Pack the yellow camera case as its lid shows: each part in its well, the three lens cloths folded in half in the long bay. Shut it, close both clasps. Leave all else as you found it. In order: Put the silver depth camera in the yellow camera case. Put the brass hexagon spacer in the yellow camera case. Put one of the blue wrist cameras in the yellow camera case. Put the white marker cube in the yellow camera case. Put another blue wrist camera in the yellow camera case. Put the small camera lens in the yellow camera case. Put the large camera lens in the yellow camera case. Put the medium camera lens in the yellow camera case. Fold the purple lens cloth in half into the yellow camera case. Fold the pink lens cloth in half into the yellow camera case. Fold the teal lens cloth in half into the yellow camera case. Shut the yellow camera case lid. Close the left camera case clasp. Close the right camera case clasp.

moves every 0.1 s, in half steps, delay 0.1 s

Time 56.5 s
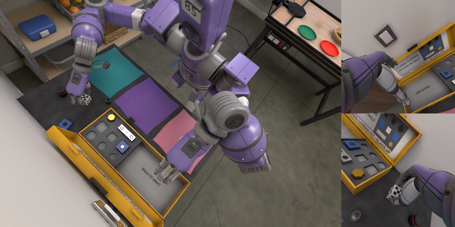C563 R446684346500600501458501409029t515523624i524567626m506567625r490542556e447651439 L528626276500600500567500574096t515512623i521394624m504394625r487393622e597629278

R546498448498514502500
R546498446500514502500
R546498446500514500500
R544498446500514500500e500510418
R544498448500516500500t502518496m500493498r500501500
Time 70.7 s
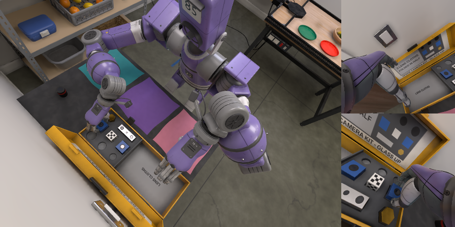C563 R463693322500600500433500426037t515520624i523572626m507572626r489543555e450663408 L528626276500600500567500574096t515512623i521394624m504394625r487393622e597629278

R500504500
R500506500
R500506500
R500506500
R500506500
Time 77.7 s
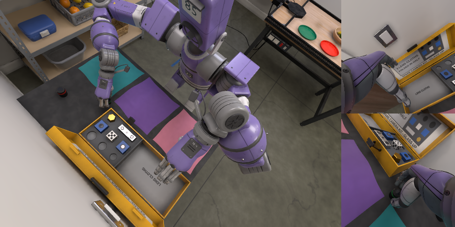C563 R465706360500600500477500403039t515520624i524573625m506574625r490540567e454651457 L528626276500600500567500574096t515512623i521394624m504394625r487393622e597629278

hold
hold
Rt500505500i500496500m500496500
hold
Ri500496500m500496500
Rt500504500i500496500m500496500
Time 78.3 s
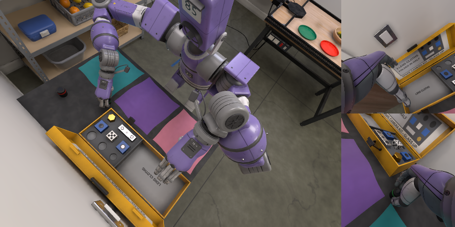C563 R465706360500600500477500403031t515524624i524569625m506570625r490540567e454651457 L528626276500600500567500574096t515512623i521394624m504394625r487393622e597629278

Ri500496500m500496500
Rt500503500i500496500m500496500
Rt500504500i500496500m500496500
Rt500504500i500496500m500496500
Rt500499500i500496500m500496500
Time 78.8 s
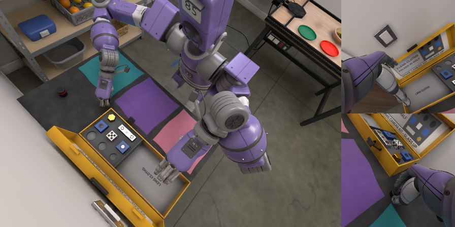C563 R465706360500600500477500403022t515528624i524564625m506564625r490540567e454651457 L528626276500600500567500574096t515512623i521394624m504394625r487393622e597629278

Rt500501500i499500500m501500500
Rt500507498i499498499m500499499r500500499
Rt501514497i499497499m500497499r500500497
Rt501515496i499494498m499494498
Ri499493498r500500497
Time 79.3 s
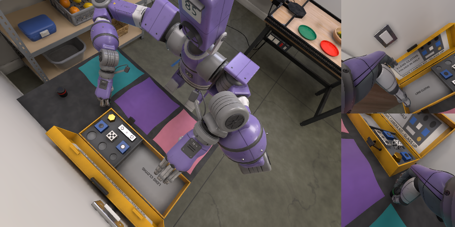C563 R465706360500600500477500403020t515530624i523564625m506564625r490540565e454651457 L528626276500600500567500574096t515512623i521394624m504394625r487393622e597629278

Ri499492498m500492497r500500497
Rm500493497r500500497
Rr500500497
Rt501513496r500500497
hold
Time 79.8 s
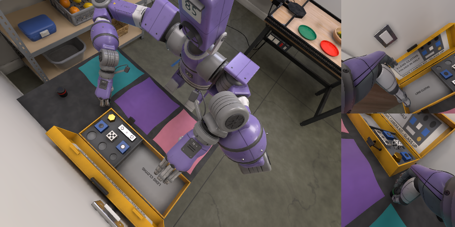C563 R465706360500600500477500403019t515529624i523563625m506563625r490540560e454651457 L528626276500600500567500574096t515512623i521394624m504394625r487393622e597629278

R500494500r500501497
R500484500
R500466500
R498450500r500501499e496476502
R498438500
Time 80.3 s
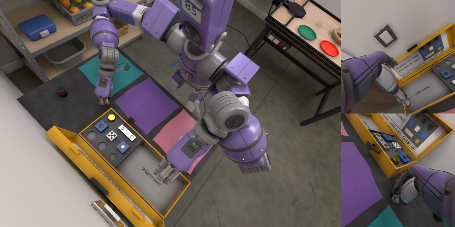C563 R465700360500600500477500403019t515529624i523563625m506563625r490541557e454648457 L528626276500600500567500574096t515512623i521394624m504394625r487393622e597629278

R500430500
R502434496500496498500r500501499
R504444484500494498500
R508460466500488500500
R514480450500482500500
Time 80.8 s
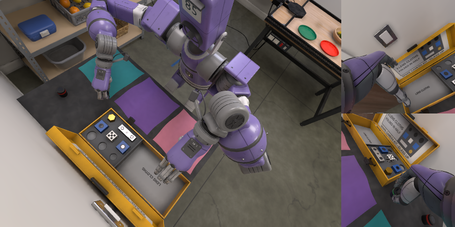C563 R466684356500600500482500402019t515529624i523563625m506563625r490543555e451647452 L528626276500600500567500574096t515512623i521394624m504394625r487393622e597629278

R518492438500478500500
R518496434500476500500
R518496432500474500500
R520496430500474500500e488518418
R518496430500474500500e492514418
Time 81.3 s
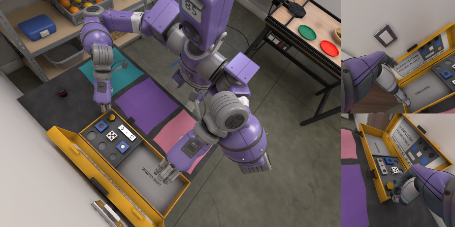C563 R470683341500600500502500400019t515529624i523563625m506563625r490543555e447654436 L528626276500600500567500574096t515512623i521394624m504394625r487393622e597629278

R518496432498476500500e496510424
R520496432498476500500
R520496432498476500500
R520498432500474500500
R518496432500474500500
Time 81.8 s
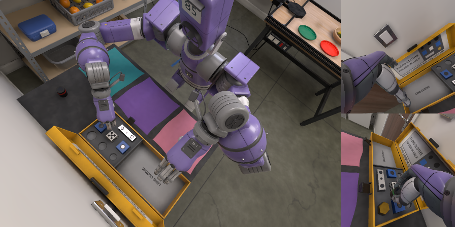C563 R476682320501600500528500404019t515529624i523563625m506563625r490543555e447657410 L528626276500600500567500574096t515512623i521394624m504394625r487393622e597629278

R518496434498476500500
R518498434498476500500
R514502432498478500500
R508506430500482500500
R504512432500484502500
